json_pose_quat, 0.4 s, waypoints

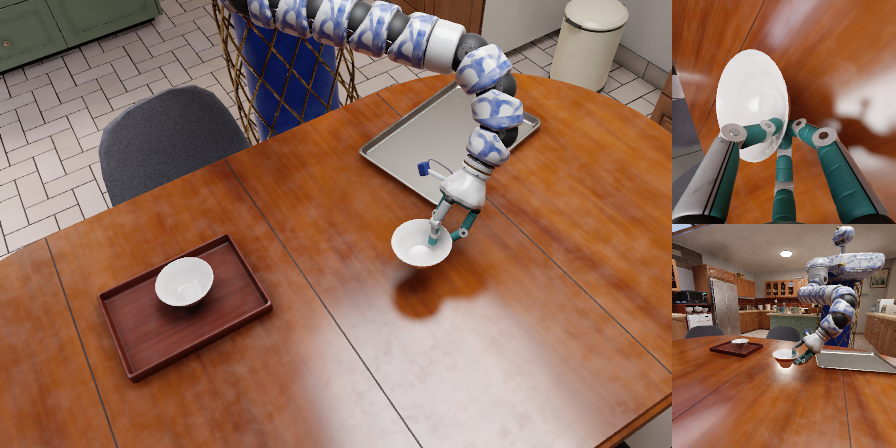R 883 -162 74, 14 -64 -75, -15 74 -66, 0, tips 0 -10 145, 3 3 145, -3 3 144. Camera 1448 -650 1027, -58 27 -77, 51 86 -7
{"arm": {"position": [0.883, -0.162, 0.074], "rotation": [0.039, -0.098, 0.931, -0.349], "gripper": 0.000, "thumb": [0.000, -0.010, 0.145], "index": [0.003, 0.003, 0.145], "middle": [-0.003, 0.003, 0.144]}}

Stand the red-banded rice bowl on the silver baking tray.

{"arm": {"position": [0.795, -0.029, 0.091], "rotation": [0.012, -0.026, 0.935, -0.353], "gripper": 0.037, "thumb": [0.000, 0.017, 0.126], "index": [-0.028, -0.016, 0.113], "middle": [0.026, -0.015, 0.114]}}
